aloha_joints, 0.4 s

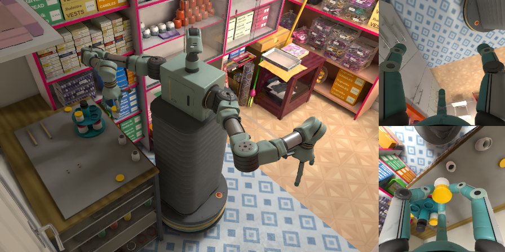R joints 92 66 -69 143 154 -128 112, 299 -276 229, 0 1 -100, 98 22 1, 33, tips 0 -24 145, 22 11 144, -22 12 145. L joints 102 41 70 115 36 119 71, 48 607 244, 0 0 -100, 0 -100 0, 142, tips 0 82 147, 71 -41 147, -71 -41 147. Torso joints 353. Base. Camera 967 752 1270, -56 -44 -70, -64 76 3
[1.782, 0.716, 1.226, 2.003, 0.629, 2.085, 1.244, 1.00, 0.000, 0.082, 0.147, 0.071, -0.041, 0.147, -0.071, -0.041, 0.147, 1.605, 1.145, -1.205, 2.488, 2.695, -2.238, 1.961, 0.23, 0.000, -0.024, 0.145, 0.022, 0.011, 0.144, -0.022, 0.012, 0.145, 0.353, 0.000, 0.000, 0.000]

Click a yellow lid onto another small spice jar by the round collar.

[1.781, 0.713, 1.225, 2.002, 0.628, 2.086, 1.246, 1.00, 0.000, 0.082, 0.147, 0.071, -0.041, 0.147, -0.071, -0.041, 0.147, 1.569, 1.516, -1.159, 2.367, 2.745, -2.348, 1.534, 0.13, 0.000, 0.004, 0.130, -0.013, -0.007, 0.120, 0.013, -0.008, 0.119, 0.353, 0.000, 0.000, 0.000]
